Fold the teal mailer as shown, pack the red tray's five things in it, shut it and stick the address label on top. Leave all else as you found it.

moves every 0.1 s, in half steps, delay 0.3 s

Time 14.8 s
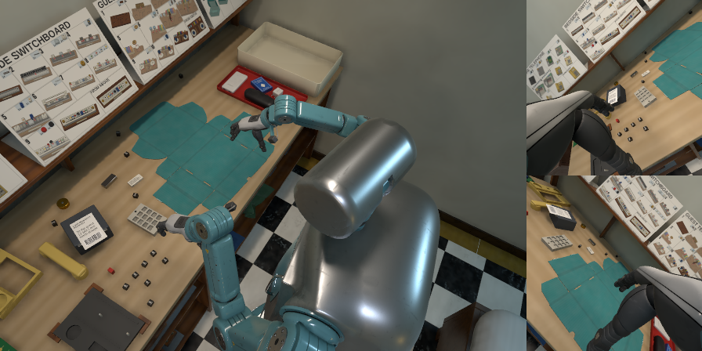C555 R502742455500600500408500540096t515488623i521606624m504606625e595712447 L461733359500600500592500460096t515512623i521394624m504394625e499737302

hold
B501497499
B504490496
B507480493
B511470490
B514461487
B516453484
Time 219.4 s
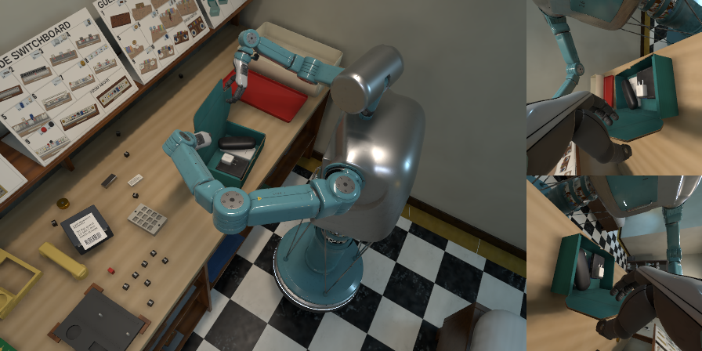C555 R481751523441580488526505404050t515514624i521580625m504579625e562736549 L455751457460579546421495439049t515485624i521421625m504421625e492703365

R508502480488554489500e522514505 L516500508500450482500t501500500
R507504481484552487500 L515500510501452480500e509444518
R504504479480552485500i500499500 L515502514505452478500e510448521
R502506474479552485500t502506500i500497500m500499500 L516504517506452476500t503498501m499498501e510446534
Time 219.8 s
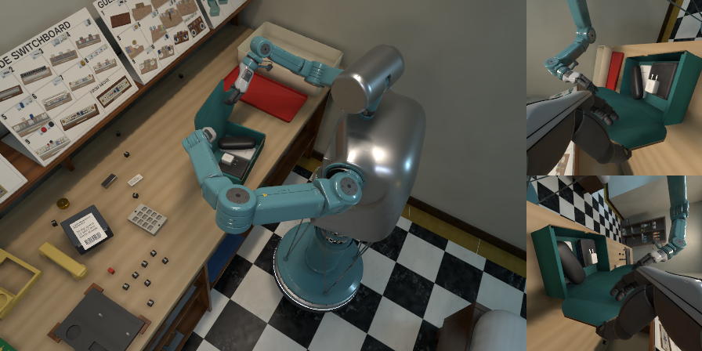C555 R482751521442581508490503400052t514512624i521580625m504579625e570743552 L458751458452582531445499417050t514486624i521421625m504421625e495694361

R498506472482546486500t503510500i500495500m500498500 L516504522504458479500e515432550
R496506473486538488500 L515504523504466484500t504497501e518430561
R495504470487534491500t502500500i500502500m500501500 L517502524503470486500t504496500m499497501e515450555
R490502459488528492500i500504500 L518502534502474487500e500490536
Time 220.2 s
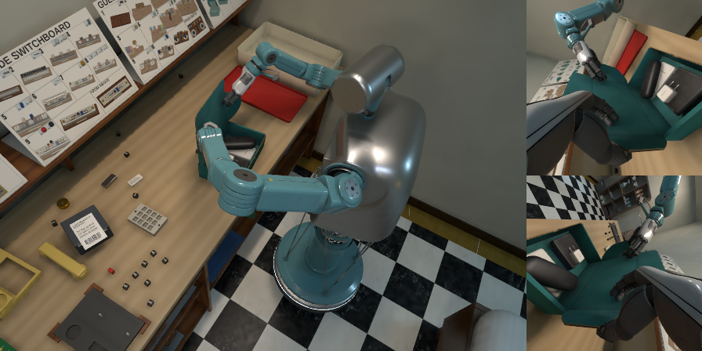C555 R484751516457589517449492414050t513512624i521578625m504578625e572745552 L462752460458590515482508402051t513488624i521421625m504423625e497682366

R485502450492520494500t502497500m500503500 L517502545502480492500t503496500e485524521
R486502461497512496500m499504501 L510500534502488496500e485526512
Rt504502501 L503498515m500498500e493512505
Rt504503501m500501500 Lt503496499e498504499
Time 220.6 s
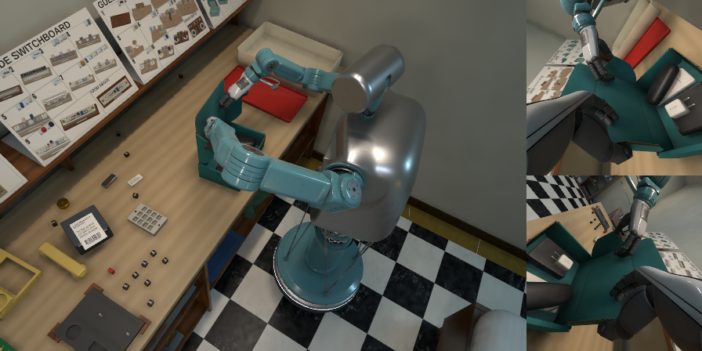C555 R483752509467593518430489429050t512513624i521578625m505577625e568747547 L466752466465593509503510401051t515487625i521421625m504421626e499673377

Rt504504501
Rt504505500 Lt502496499
Rt503505500m500499500 Lm501500500
Lt501496500
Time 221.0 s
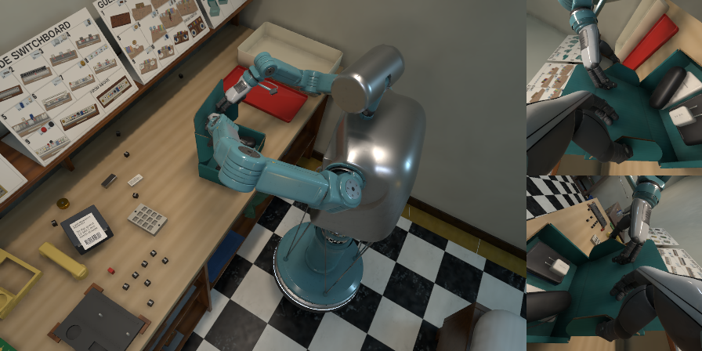C555 R482752506469593519428490432053t515511625i521579625m504580625e565747544 L467752469465593508506511401051t516486625i521421625m504420626e497676378

Rt502505500
Lt500496500m500501500
Rt502505499
R502498505499496502500 L496498494499504502500
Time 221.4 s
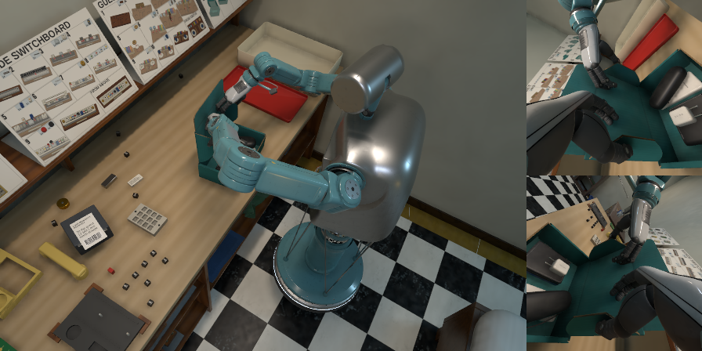C555 R482752506469593519428490432051t516513625i521579625m504579625e565747544 L467752469465593508506511401050t517486624i521421625m505420626e497676378

R507494522504482505500t501504499 L490494479499518506500e504498475
R512492538507470508500 L483490467499528511500t499497500e501510458
R515484541509468509500t500502500 L482486461500532513500t499498500e495536439
R517474542510470507500t500501500 L483478460498532513500
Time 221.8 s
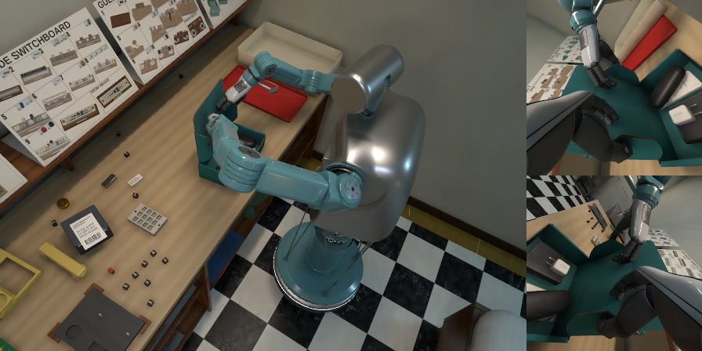C555 R482752506468593518429489431049t516515624i521579625m504579625e565747545 L467752468465593508505511401049t516485624i521421625m504420626e497675378

R515458532506478505500t499500500 L487464464498524508500t499500500
R516444517t499498500 L499446475500512504500t499502500
R515434510496512498500t499501500i500499500m500499500 L513446480495508493500t500501500i500502500m500502500
R516434508488536494500t499505500i500496500m500498500 L528462472485510477500
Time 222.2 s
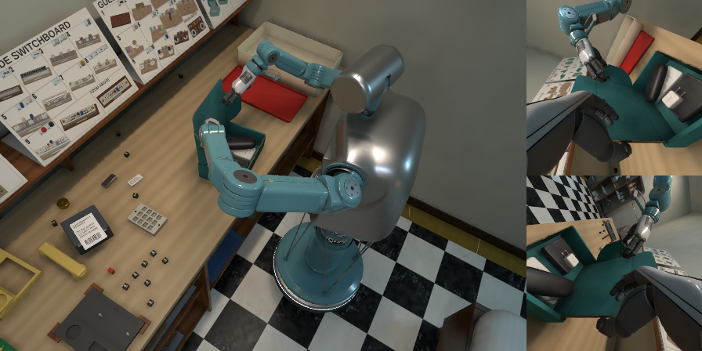C555 R485747516458589516449491415047t517517624i521579625m504579625e570744551 L463747460460590517480509402047t516483624i521421625m504420626e497682366

R515438510481554493500t499503500i500495500m500496500 L540486462479514462500t500499500i500501500m500501500e498506499
R514438512479566494500t500508499i500494499 L548500459476516454500t500493499i500504499m500502499e495508504
R505442503477568493500t499500500i500498500m500498500 L550518465478516460500t500498500i500502500m500503500e492510512
R488450485476568494500t500502500i500498500m500499500 L544542475484512474500t500495500i500504500m500503500
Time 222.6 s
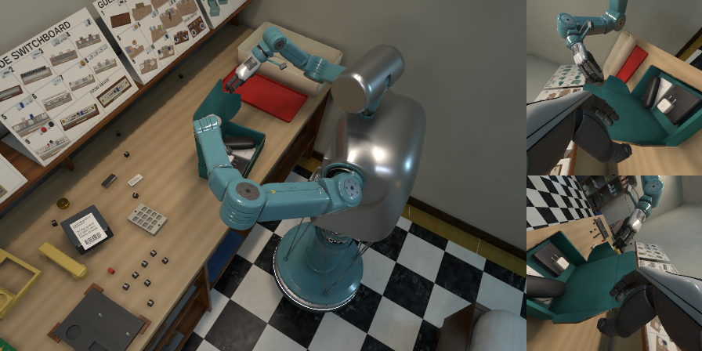C555 R488735518461591516440488421045t516518624i521578625m504578625e569738554 L466738455467593515474506404047t515484624i521422625m504422626e498684359

R465460464477564497500t500508499i500494499m500496499 L533566488490506488500t501489498i499508499m500505499
R445466445479560498500t500499500i500501500m500499500 L528584498497502501500t500499500i500501500m500501500
R436472436479558501500t500506499i500496499m500497499 L527592505504502509500t500496500i500503500m500503500e495528493
R434476430481556502500t500497501i500500501m500499501e432454422 L527592505505500512500t499505501i500498501m500500501e495522497
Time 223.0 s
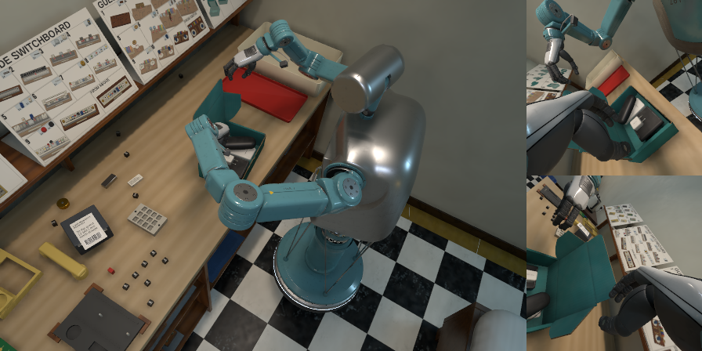C555 R489723518474595516409482462038t515522624i521574625m504575625e563732552 L477742447494600503464501407040t515480624i521425625m504425625e497687360

R441486431483554503500t500503500i500498500m500499500e446444434 L527592505505500512500m500501500e493520505
R452502435483552503500t501510498i500494499m500496499e460448446 L526592507505500512500e490524511
R470510453486540502500t500498500i500501500m500499500e475464460 L520570506504500509500e492524507
R487508478t500495501i500502501 L513532502
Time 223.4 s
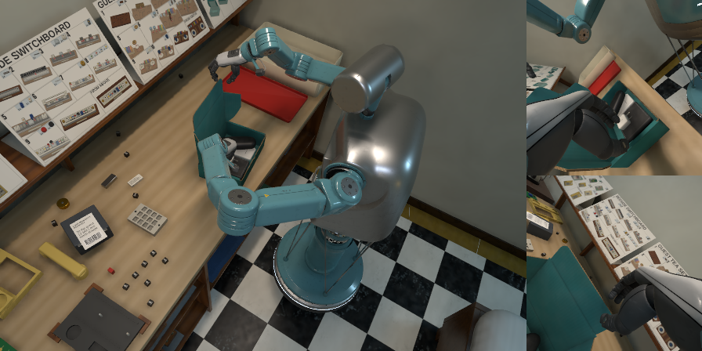C555 R477717505481598511402480507030t515526623i521570625m504572625e547723537 L483761447490599504463500407032t515475624i521429625m504428625e496692359

R497502496499504502500m500501501 L504506502
hold
hold
hold
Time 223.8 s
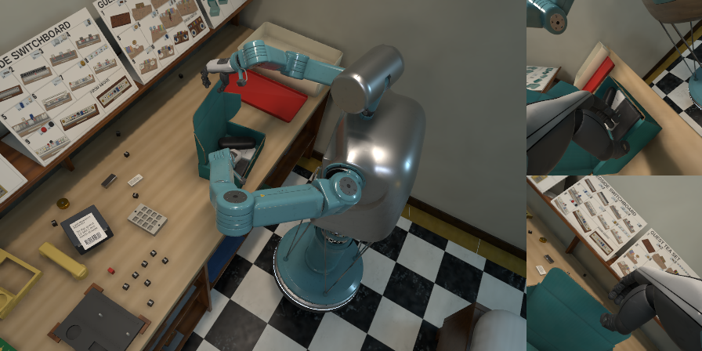C555 R470717494483598507409481536030t515525624i521570625m504571625e541715528 L487776448484599506463500407036t515479624i521428626m504428625e494697361

hold
R498500499
hold
L498502499
hold
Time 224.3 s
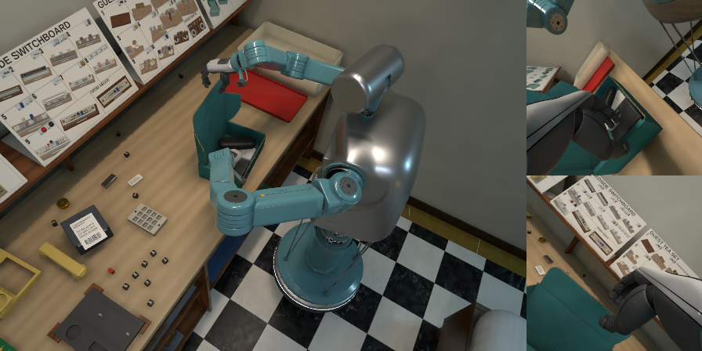C555 R470717495482598507409481536032t515523624i521571626m504571625e541715528 L487776449484599506463500407036t515479624i521428626m504428625e494697361

L500500500
R500504500t500501500i500499500m500499500 L500502500i500501500
R495520502498500499500e504502509 L499524502t500496500i500503500m500501500
R489540503e507502517 L499546502t500498500m500502500
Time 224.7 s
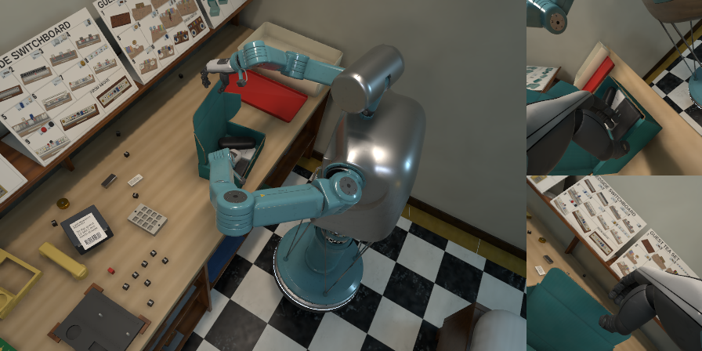C555 R469717495482598507409481536032t515523624i521571626m504571625e541715528 L487776449484599506463500407036t515479624i521428626m504428625e494697361

R488548505499500497500m500499500e509504518 L499558502t500496500i500503500
R488544505t500503500i500497500m500497500e510504516 L500554500t501489498i500508498m500504499e493534510
R492526503t500505500i500494500m500495500e506500510 L500532500t500496500i500505500m500504500e496524503
Rm500495500 L500510500t500497500i500504500m500504500
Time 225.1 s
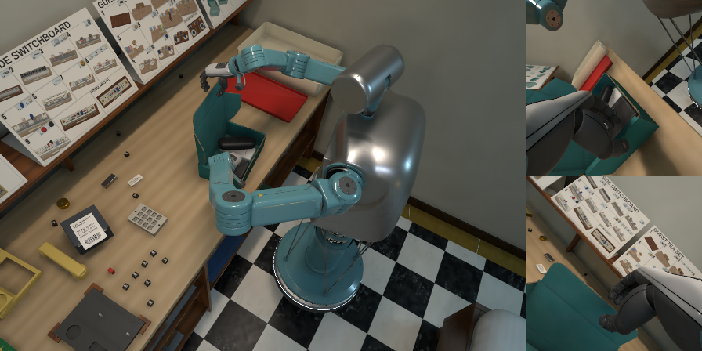C555 R468723495483598507409482536031t515524624i521570626m504570625e542715530 L487782449484599506463500407032t515476624i521430626m504429625e493699362

Rt500504500i500494500m500495500 Lt499500501i500502501m500504501
R502500501t500504500i500494500m500495500 Lt500498500i500504500m500504500
Rt500504500i500494500m500495500 Lt500497500i500505500m500505500
Rt499504500i500494500m500495500 Lt500496500i500505500m500505500
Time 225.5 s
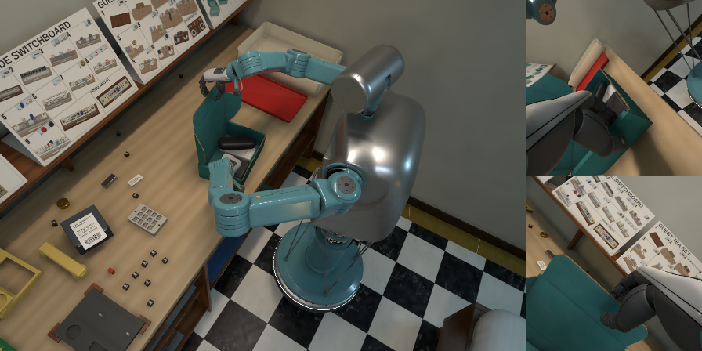C555 R467728496484598507408482536021t516528624i521564626m504565625e543716532 L487788449484599506463500407021t515471624i521436625m505433625e492704364

Rt499504500i500494500m500495500 Li500505500m500505500
Rt500504500i500494500m500495500 Lt500497500i500505500m500505500
Rt500505500i500494500m500495500 Lt500496500i500501500m500505500
Rt500505500m500495500 Lm500505500
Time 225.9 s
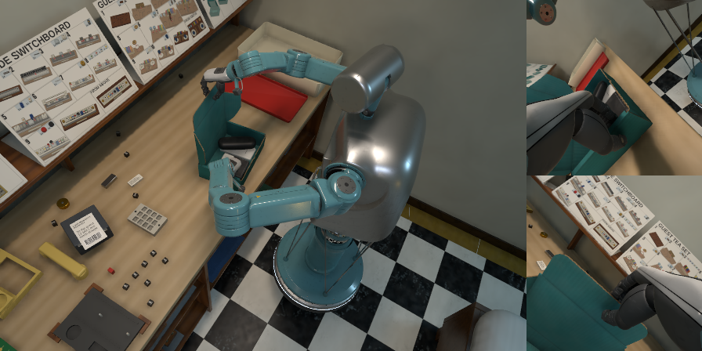C555 R467728496484598507408482536010t515533624i521557626m504559625e543716532 L487788449484599506463500407012t515467624i521441626m505439625e492704364

Rt500505500i500497499m500495500 Lt500499500i500502499m500501499
Rt501506498i499493498m500498499 Lt501487495i499513495m500505497
Rt502520491i498485493m500495496 Lt503475489i499521492m500509495
Rt504531484i497477489m500491494 Lt504468483i498525488m500513493
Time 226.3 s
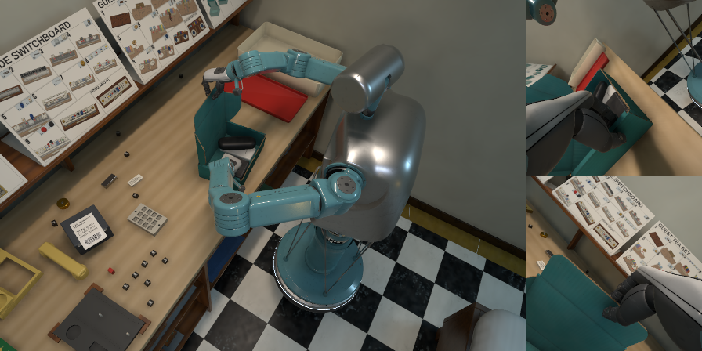C555 R467728496484598507408482536001t515537625i521553626m504553626e543716532 L487788449484599506463500407007t515465624i521442626m505443626e492704364

Rt505534482i498475487m501490494 Lt504469484i497524488m500512494
R503500499501500503500m501490494 Lt503468484
R522504493507500517500i497475487 Li496524488
R542508483514500534500t504532483
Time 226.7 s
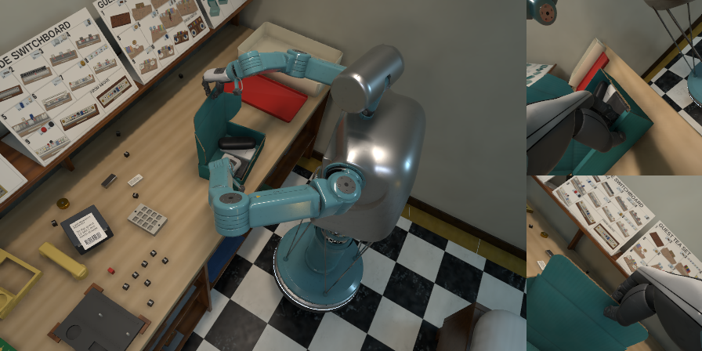C555 R467728496484598507408482536000t515539624i521551626m504552625e543716532 L487788449484599506463500407003t517463623i524445626m504444625e492704364

R553512480516500540500
R551518479517500542500
R543522482517500542500
R537524485517500540500
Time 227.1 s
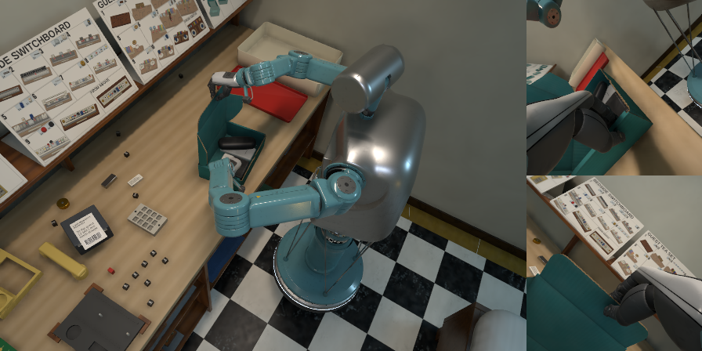C555 R472728494467594513413465534000t516540624i522551626m505552624e545719535 L487788449484599506463500407003t515463624i521445625m503444625e492704364

R528528490517500540500e516526513
R520532492517500540500
R513534496517500540500
R508536497517500540500
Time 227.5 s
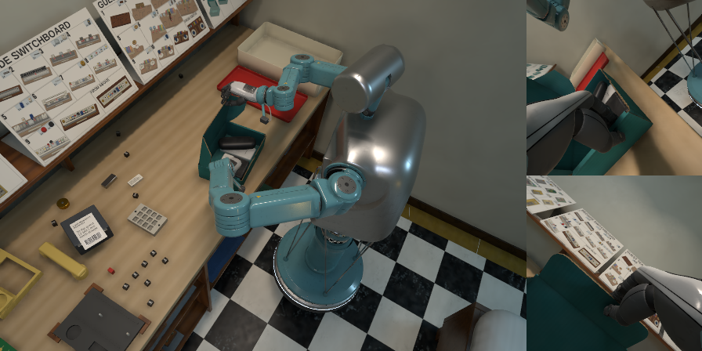C555 R481730490440576524429435528000t515540623i522551626m505552624e550726539 L487788449484599506463500407003t515463624i521445626m503444625e492704364

R504538497518500539500
R500540500517500538500
R495542502516500540500e522554491
R489544503517500540500i496473486m500489494e527566487
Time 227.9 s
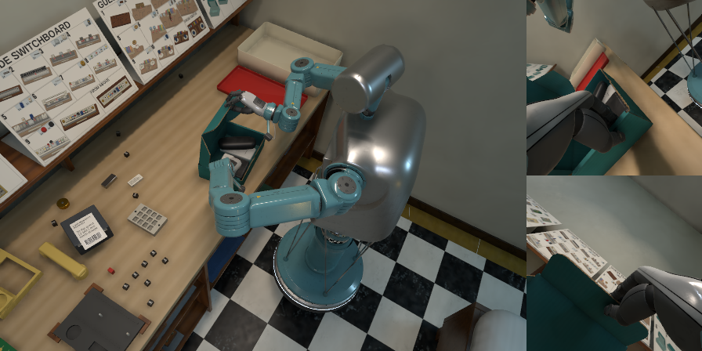C555 R483733489421553531451415520000t516541623i522552626m505553625e552732541 L487788449484599506463500407003t515463624i521445626m503444625e492704364

R481546506518500536500e519550485
R472546510515500528500
R466546514510500521500
R466544514507500513500
